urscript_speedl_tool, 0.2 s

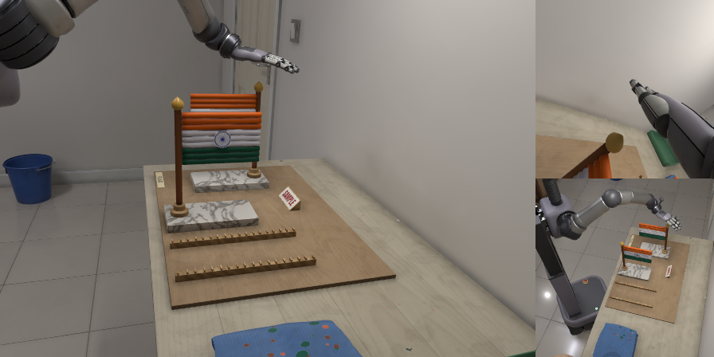R 8 174 1072, 38 92 3, 89 -36 -27, 25, tips 47 87 62, 22 121 81, 4 129 86, -15 122 82. Base. Camera 1257, 2 37 93, 100 -6 0

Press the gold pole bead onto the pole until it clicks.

speedl(in_tool([0.001, -0.036, 0.113, -0.25, -0.28, -0.01]), a=5)
rq_move(177)
set_thumb([0.000, 0.000, 0.000])
set_index([0.000, 0.000, 0.000])
set_middle([0.000, 0.000, 0.000])
set_ring([0.000, 0.000, 0.000])
set_base([0.000, 0.000, 0.00])
